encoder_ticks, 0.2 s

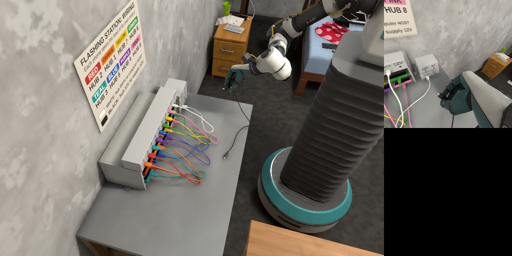R joints -17 41 125 -2 -111 147, 300 -487 980, 45 -22 -86, -57 -82 -9, 5, tips 17 33 125, 22 55 125, 4 50 121, -10 40 66, -21 39 59. Torso joints 438. Base. Camera 1146 -159 1768, -56 -33 -76, -52 86 0
1850,2519,3469,2021,784,3724,5,17,33,125,22,55,125,4,50,121,-10,40,66,-21,39,59,438,0,0,2048

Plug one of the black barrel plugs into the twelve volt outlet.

1857,2592,3405,2193,799,3806,0,17,42,123,21,50,123,4,47,120,-10,40,66,-21,39,59,438,0,0,2048
